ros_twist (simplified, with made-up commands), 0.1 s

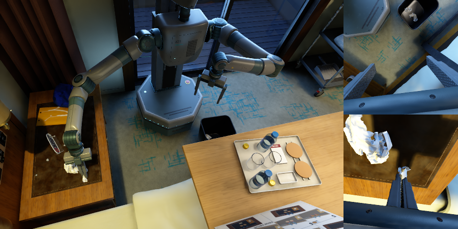R 598 -752 524, 44 -4 -90, 8 100 0, 2. L 458 11 775, 6 -6 -100, 69 72 0, 128. Base. Camera 1103 -545 1769, -49 26 -83, 35 93 9

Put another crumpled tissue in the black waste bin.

right_twist: {linear: {x: -0.025, y: 0.099, z: 0.156}, angular: {x: 0.01, y: 0.01, z: 0.18}}
right_gripper: {position: 0.000}
left_twist: {linear: {x: 0.000, y: 0.000, z: 0.000}, angular: {x: 0.00, y: 0.00, z: 0.00}}
left_gripper: {position: 0.128}
cmd_vel: {linear: {x: 0.000, y: 0.000}, angular: {z: 0.00}}
